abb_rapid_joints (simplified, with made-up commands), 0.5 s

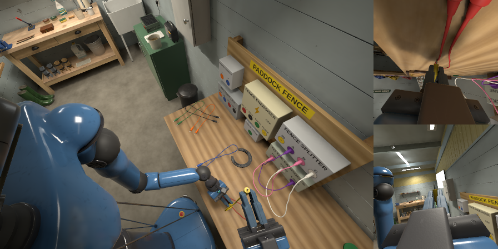R joints 13 0 139 109 -72 -44, 385 -79 565, 17 88 44, 98 -19 0, 11. L joints -17 -11 96 44 -60 103, 403 -20 38, 25 -70 -66, 96 25 11, 12. Torso joints 803. Base. Camera 277 -117 1024, 12 55 -83, 89 -42 -15
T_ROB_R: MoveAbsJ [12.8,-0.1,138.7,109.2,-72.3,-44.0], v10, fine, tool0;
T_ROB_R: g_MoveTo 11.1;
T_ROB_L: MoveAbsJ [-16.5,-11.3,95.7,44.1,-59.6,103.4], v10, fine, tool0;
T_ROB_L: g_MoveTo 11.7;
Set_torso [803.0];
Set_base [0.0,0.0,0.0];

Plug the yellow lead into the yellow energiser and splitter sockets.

T_ROB_R: MoveAbsJ [10.9,0.5,137.6,103.2,-73.6,-40.4], v50, fine, tool0;
T_ROB_R: g_MoveTo 0.5;
T_ROB_L: MoveAbsJ [-15.6,-12.8,100.7,42.3,-61.0,99.6], v40, fine, tool0;
T_ROB_L: g_MoveTo 0.1;
Set_base [0.1,0.0,0.0];
